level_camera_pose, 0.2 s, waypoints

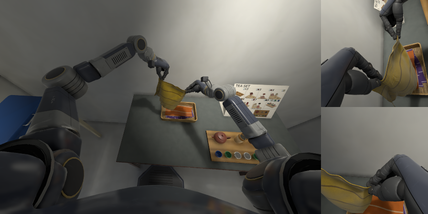R 172 511 469, -64 75 16, 22 -2 98, 0, tips 13 42 125, 22 50 126, 3 49 126, -10 43 56, -22 42 51. L 10 437 505, 0 100 0, -93 0 -37, 0, tips 15 -43 125, 22 -50 126, 8 -51 126, -10 -43 56, -22 -41 51. Base. Head 3 56. Camera 870, 0 83 56, 100 0 0
R543628367436575516522498598000t500500500i500500500m500500500r500500500l500500500 L502609376500600500407500463000t500500500i500500500m500500500r500500500l500500500 B500500500 E500500

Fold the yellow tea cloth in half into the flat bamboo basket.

R548625370442580512519499598000t505525490i497488495m502488493r499499500 L505609378500600500412500452000t503478490i498514495m497511493
